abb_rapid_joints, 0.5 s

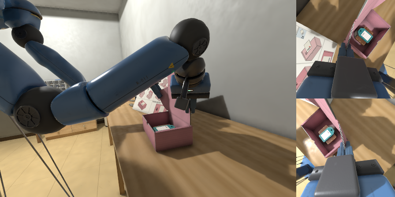R joints 12 36 83 37 -101 -58, 680 -209 151, 33 54 -78, 85 -52 0, 6. L joints -2 34 85 32 -95 -47, 682 78 153, 33 -54 -78, -86 -51 0, 6. Torso joints 617. Base. Camera 458 -576 264, 23 96 -18, 97 -24 -7
T_ROB_R: MoveAbsJ [12.2,35.5,82.8,37.2,-100.6,-58.1], vmax, fine, tool0;
T_ROB_R: g_MoveTo 6.1;
T_ROB_L: MoveAbsJ [-1.8,34.2,85.4,32.1,-94.7,-47.5], vmax, fine, tool0;
T_ROB_L: g_MoveTo 6.1;
Set_torso [617.2];
Set_base [0.0,0.0,0.0];

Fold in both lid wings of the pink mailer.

T_ROB_R: MoveAbsJ [8.0,25.3,99.2,27.3,-92.8,-37.0], vmax, fine, tool0;
T_ROB_R: g_MoveTo 0.0;
T_ROB_L: MoveAbsJ [-8.0,25.8,98.9,18.1,-87.9,-24.9], vmax, fine, tool0;
T_ROB_L: g_MoveTo 0.0;
